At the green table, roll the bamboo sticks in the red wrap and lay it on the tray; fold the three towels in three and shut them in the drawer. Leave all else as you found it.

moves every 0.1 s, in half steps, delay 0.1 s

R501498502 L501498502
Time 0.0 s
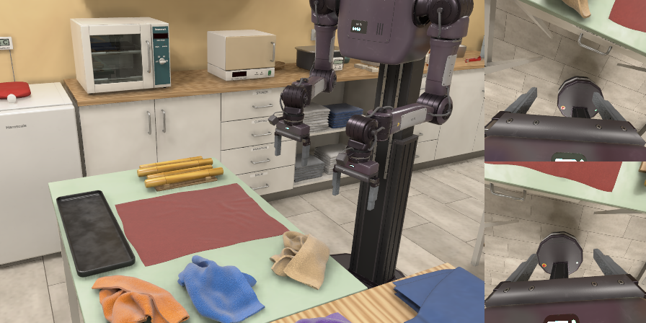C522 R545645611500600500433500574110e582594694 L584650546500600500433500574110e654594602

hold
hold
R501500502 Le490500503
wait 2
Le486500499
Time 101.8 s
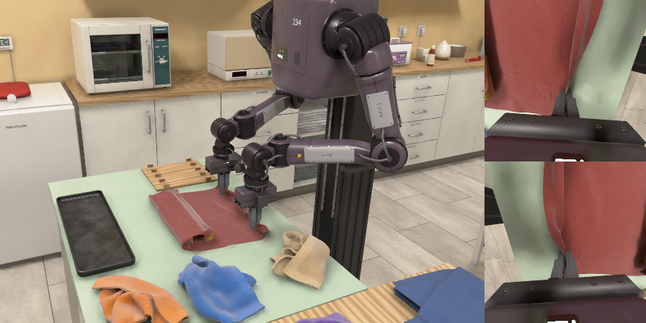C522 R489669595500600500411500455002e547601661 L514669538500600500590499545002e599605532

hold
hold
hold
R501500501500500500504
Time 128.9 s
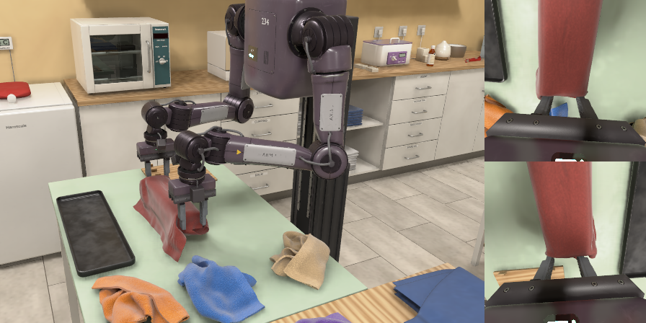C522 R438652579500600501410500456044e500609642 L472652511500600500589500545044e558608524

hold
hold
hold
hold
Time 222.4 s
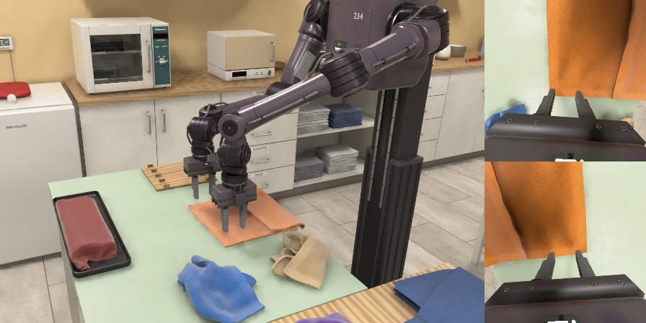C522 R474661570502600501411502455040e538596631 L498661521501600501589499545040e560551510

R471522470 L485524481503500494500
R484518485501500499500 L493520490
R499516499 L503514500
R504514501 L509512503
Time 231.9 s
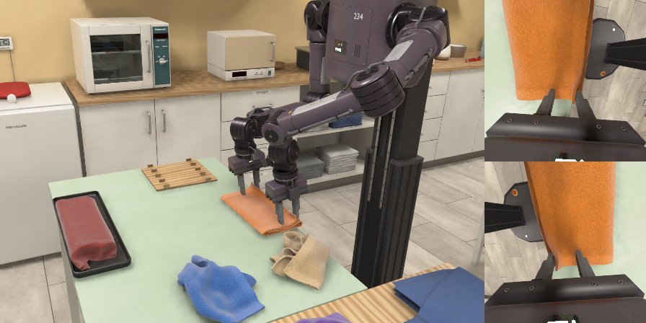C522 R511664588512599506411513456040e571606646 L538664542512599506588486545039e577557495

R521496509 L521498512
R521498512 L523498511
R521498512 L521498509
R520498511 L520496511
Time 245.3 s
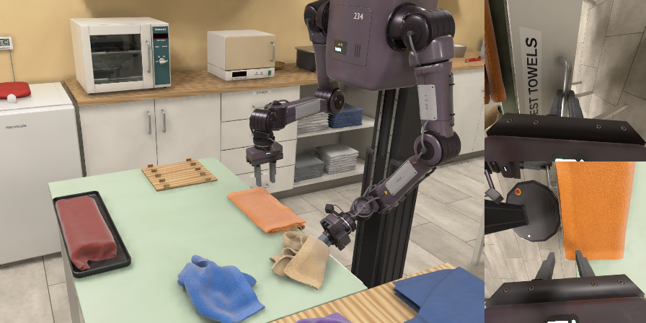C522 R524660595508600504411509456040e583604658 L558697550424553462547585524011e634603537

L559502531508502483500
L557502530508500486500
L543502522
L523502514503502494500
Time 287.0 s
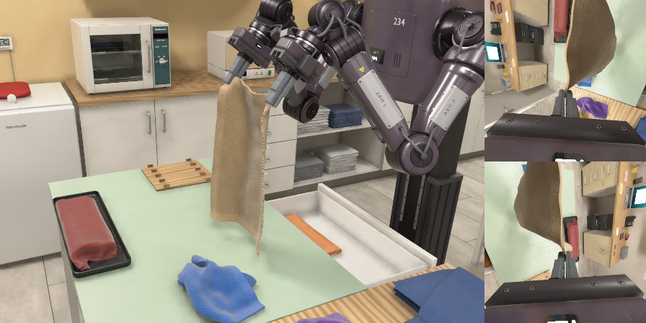C522 R494564536447581474428441464003e550593597 L517564489448581474573559536002e600592493

B500499500
B501491500
B502478500
B503465501
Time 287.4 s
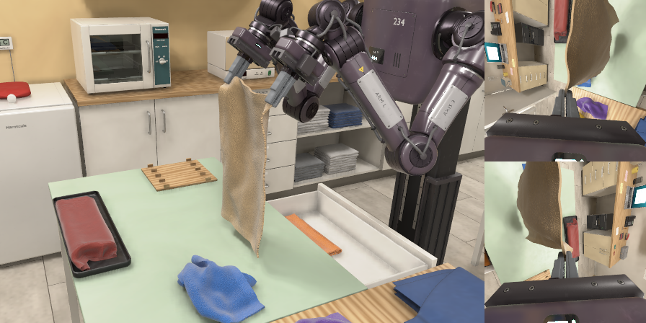C522 R493564536447581474428441464003e549593598 L517564489447581474572559536002e599592494

B504455500
B504449500
B504447500
L506498497 B504451501
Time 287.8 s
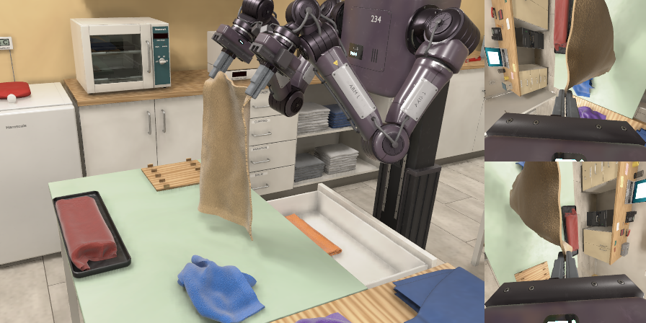C522 R481565556448581473428441464003e540593614 L505564509448581473573559536002e589591510

B504459501
B503470500
B502483500
hold
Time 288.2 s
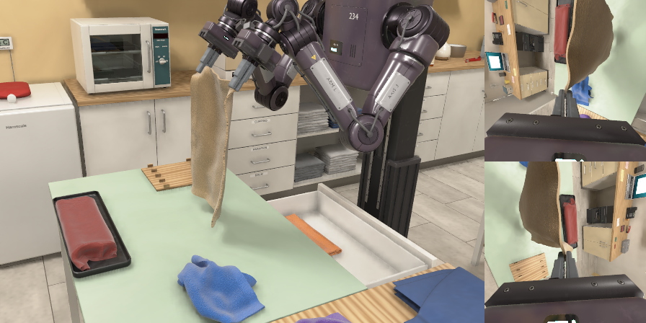C522 R472565570448581473428441464003e529593629 L496564523448581473573559536002e580592526

hold
hold
hold
hold
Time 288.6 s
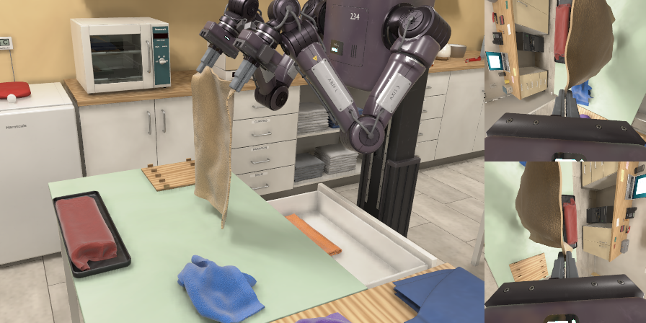C522 R474564568447581474428441463003e529593630 L497564521448581474572559536002e579592527

hold
hold
hold
hold
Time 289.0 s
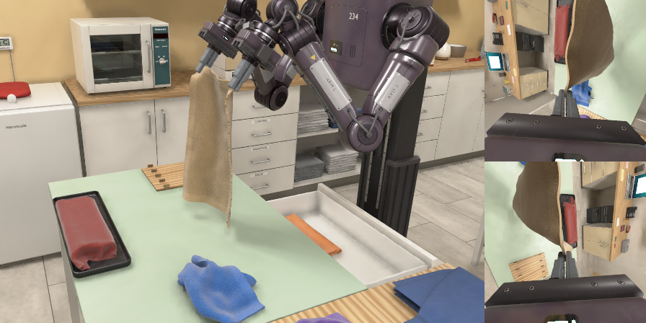C522 R473564570448581473428441464003e529593630 L496564523448581473572559536002e579592527

hold
hold
hold
hold
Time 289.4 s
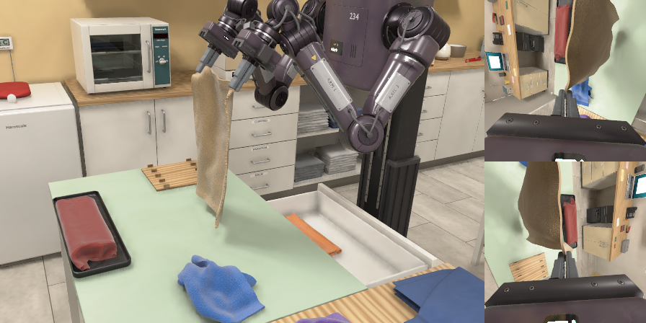C522 R473564569447581474428441464003e529593630 L497564522448581473572559536002e579592527

hold
hold
hold
hold
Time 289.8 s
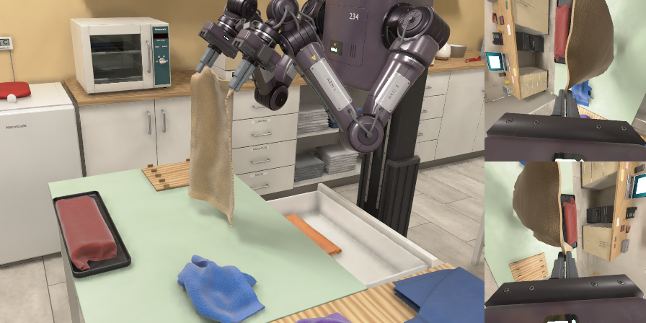C522 R473564569447581474428441464003e529593630 L497564522448581473572559536002e579592527

hold
hold
hold
hold
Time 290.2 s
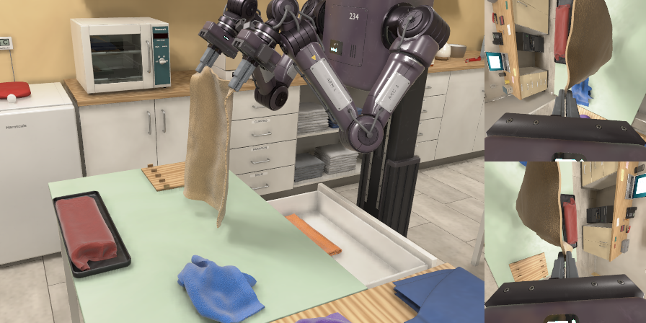C522 R473564569447581474428441464003e529593630 L497564522448581473572559536002e579592527

hold
hold
hold
hold
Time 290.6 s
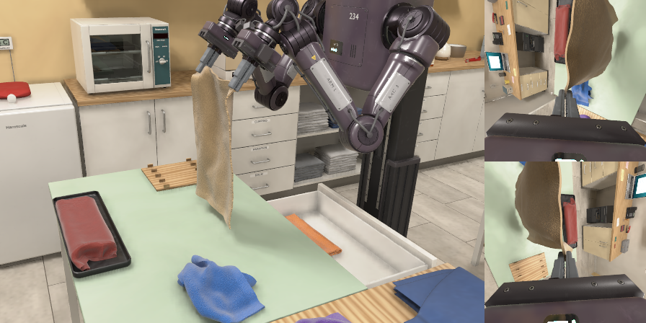C522 R473564569447581474428441464003e529593630 L497564522448581473572559536002e579592527

hold
hold
hold
hold
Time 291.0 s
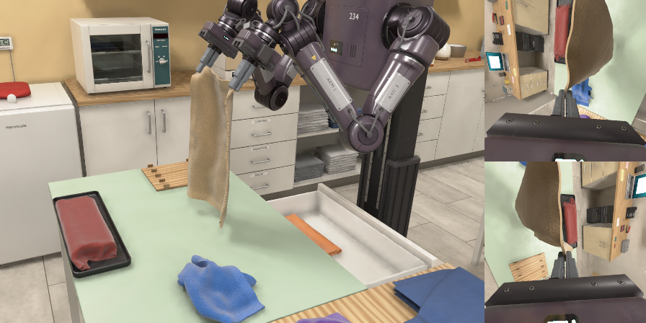C522 R473564569447581474428441464003e529593630 L497564522448581473572559536002e579592527

hold
hold
hold
hold
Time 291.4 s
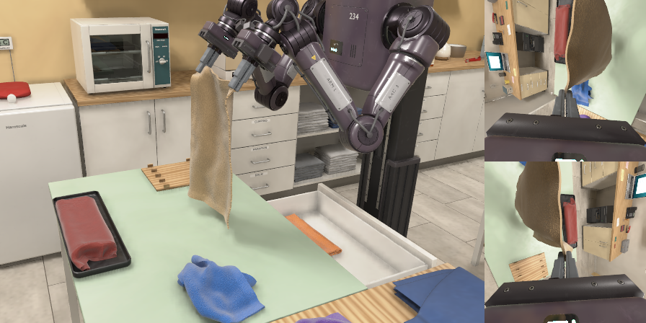C522 R473564569447581474428441464003e529593630 L497564522448581473572559536002e579592527

hold
hold
hold
hold
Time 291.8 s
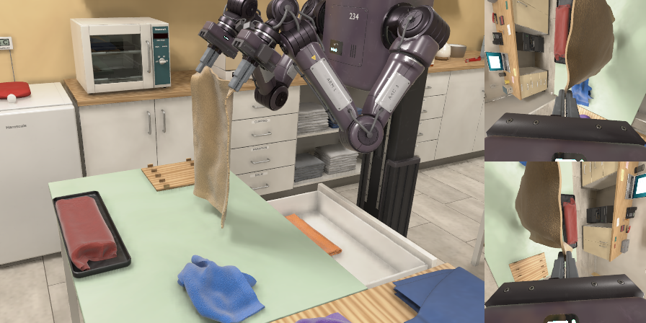C522 R473564569447581474428441464003e529593630 L497564522448581473572559536002e579592527

hold
hold
hold
hold
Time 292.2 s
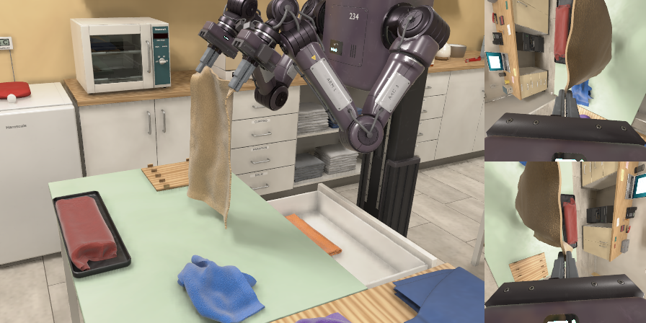C522 R473564569447581474428441464003e529593630 L497564522448581473572559536002e579592527

hold
hold
hold
R480500492500500503500 L480500489500500503500
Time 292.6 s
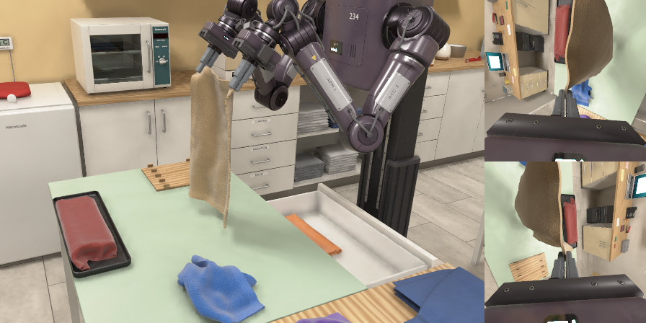C522 R473564569447581474428441464003e529593630 L497564522448581473572559536002e579592527

R457502481497500506500 L458502477497500506500
R449502476496500507500 L451504473497500506500
R451502476496500507500 L453504471497500506500
R453502477497500506500 L454502473497500509500
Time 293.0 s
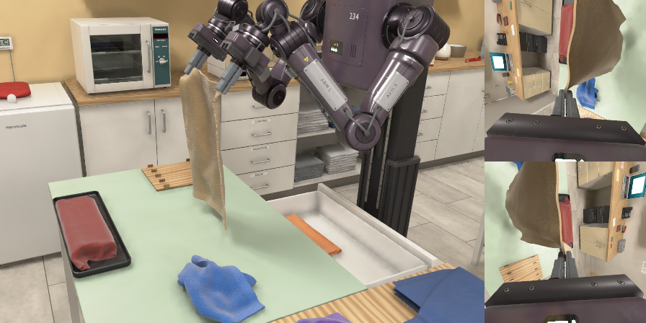C522 R464565565445579472430438465003e527591629 L488565517445579473571561535002e577590527

R457502481497500506500 L460504475
R484518493499500501500 L484518490
R510534507501500499500 L509534505501500499500
R524542512503500497500 L524542512501500496500
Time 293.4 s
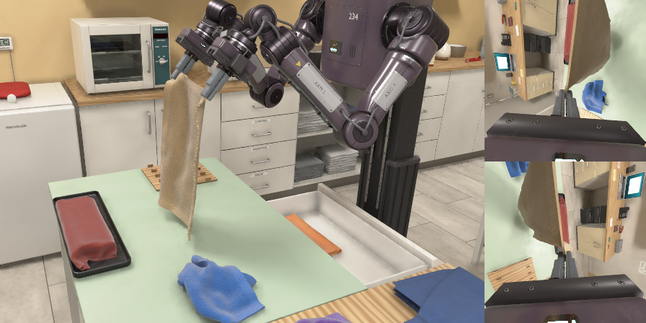C522 R457569562444578472430437465003e525590628 L481569513443578472569563535002e576589527

R527542512503500494500 L529542514503500494500
R534546516503500491500 L534546516504500493500
R543548522504500493500 L541548520504500493500
R549548524504500493500 L549548524503500491500
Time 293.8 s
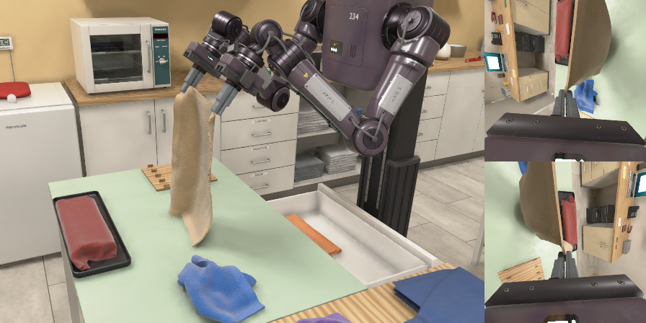C522 R463579565447581474427441464003e530594633 L488579517447581474572559536002e583594529

R550546526504500493500 L550548526503500491500
R549546524504500493500 L549548524504500493500
R549548524504498493500 L549548524504500493500
R549548524503498491500 L549548524505498491500
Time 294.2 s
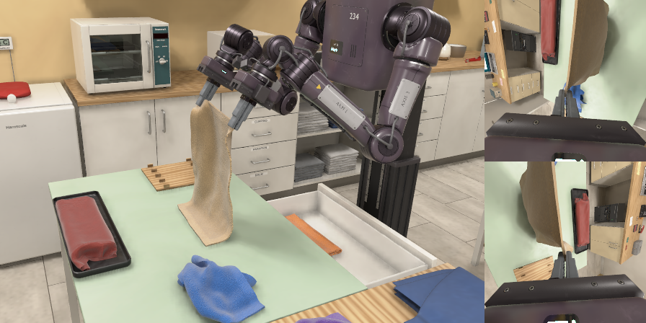C522 R474590570452584476425446462003e538600641 L498590522452584476575554537002e594600530

R549548524504500490500 L549548524505498491500
R547548526505500491500 L549546524504500493500
R549548524504500493500 L549546524504500493500
R549548524504500493500 L549548524503500491500e549504497
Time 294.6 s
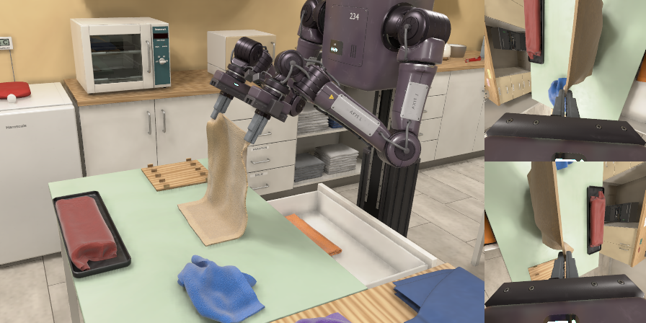C522 R484600575457588478422452460003e547603649 L508600527456587479578548540002e606603531

R549548524505500491500 L549548524504500490500e548502496
R550548526505500491500 L550548526505500491500e550502503
R553548526504500490500 L552548527505500491500
R554548527504500490500 L554548527504500490500
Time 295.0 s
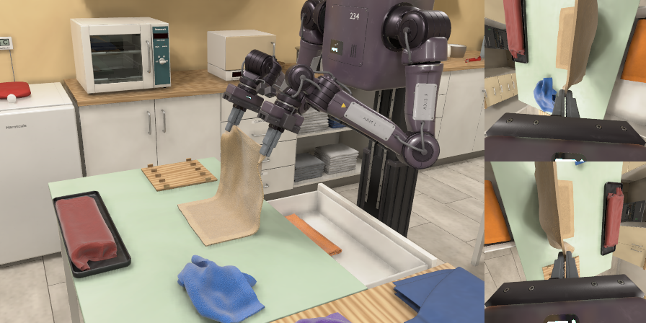C522 R495611581462591481419458459003e554604659 L519611532462591482581542541002e618603531

R554546527504500490500 L554548527504500490500
R553546529505500489500 L553548526505500489500
R552548527505500489500 L552548527505500489500
R553548526505500491500 L553548529504500490500
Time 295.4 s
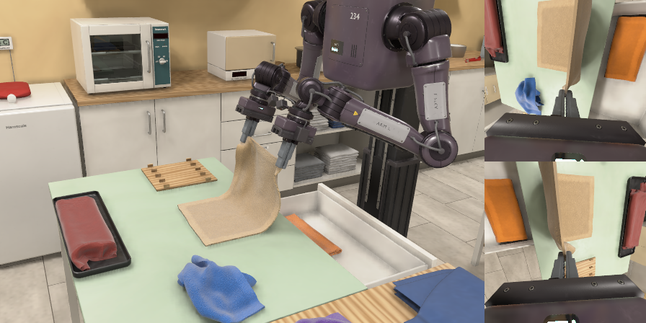C522 R507622587470594485416466458003e563603668 L531622538470594485584534542002e629602531

R554548527505500491500 L553546526505500491500
R554548527505500489500 L553546526507500490500
R554548527505500489500 L554548527504500490500
R553548529505500491500 L554548527504500490500
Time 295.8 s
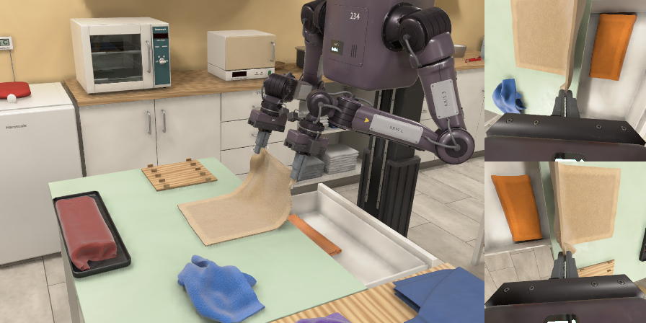C522 R518633592477597488414474457003e568600677 L542633544476596489586526544002e640600532

R549544524505500491500 L549544524505500491500
R531526516 L530528518
R511508505500500497500
hold
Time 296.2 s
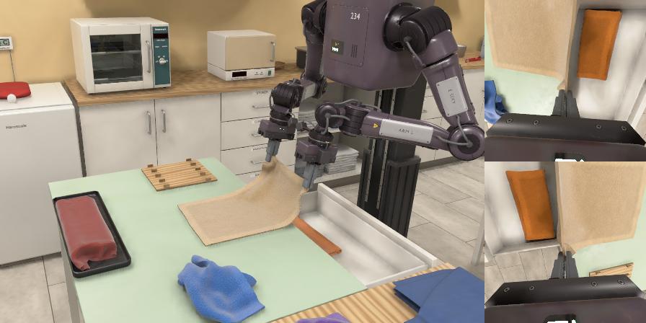C522 R526641597481598491413479456003e571597684 L551641548481598491587521544002e648597531

hold
L503498500
hold
hold
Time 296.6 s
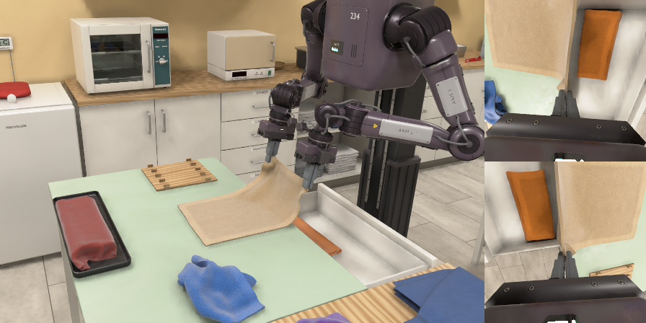C522 R526641596482598491413479456003e572597684 L550641548481598491587521544002e648597531

hold
hold
hold
hold
hold
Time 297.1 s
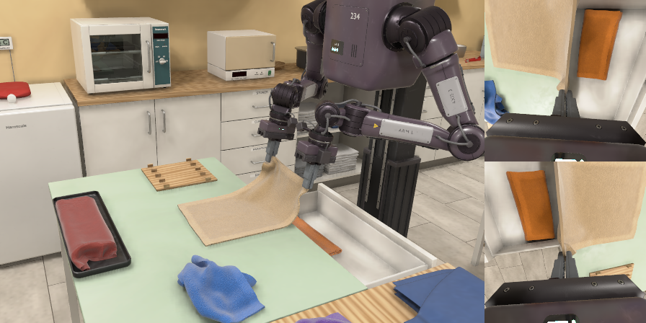C522 R526641596481598491413479456003e572597684 L550641548481598491587521544002e648597531

R482502496504494496500 L479502493501508493500
R460504492508488488500 L454504484503516486500
R453504491508488486500e523530412 L446504481505518483500
R455506490510488487500 L447506480505518486500
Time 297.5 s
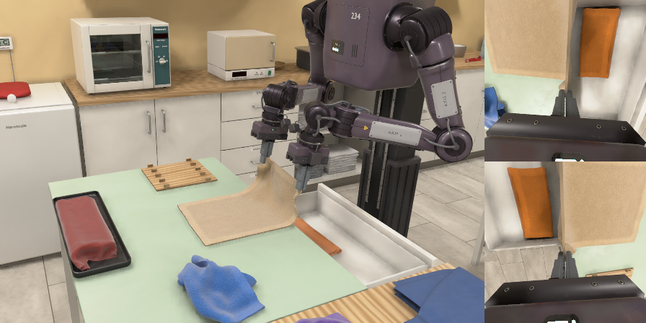C522 R520641595488599493414486451003e576601675 L544641546487599494592514537002e642601539

R457514490507486490500 L453514483503520489500
R463522487504484493500 L460522484501520493500
R464526485504484496500 L464526482501520493500
R464526485504484496500 L463526481501520493500
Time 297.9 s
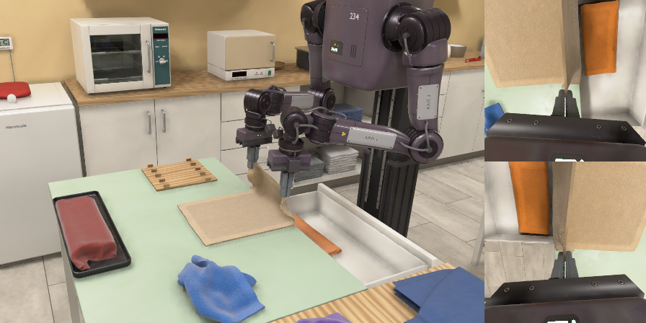C522 R511645592495600497419495441003e575604660 L533646542495600498597506524002e627605547

R461526485504486493500 L460526481503522494500
R461528485503486494500 L461528482503522494500
R469534487503486497500 L467534485501520496500
R476540491501486501500 L476538488500518500500
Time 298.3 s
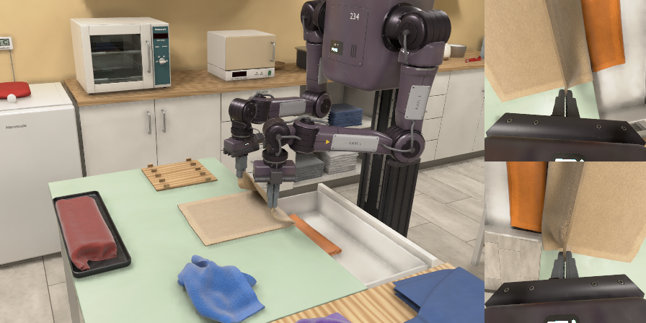C522 R502652588500600500426500432003e569606651 L524652538500600500600500507002e615606550

R480540492499486501500 L480540489499518501500
R479540493499486501500 L480542489499518501500
R477542492500486500500 L479542488499518501500
R477540492500488500500 L479538488499516501500
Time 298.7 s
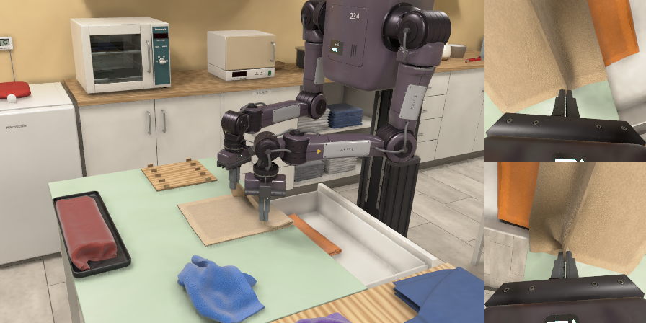C522 R497661586500600500434500425003e565606647 L519662536500600500600500493002e609605549

R487524496500492500500 L488524492500510500500
L498508496
R503498503500500503500
L504500498499500501500
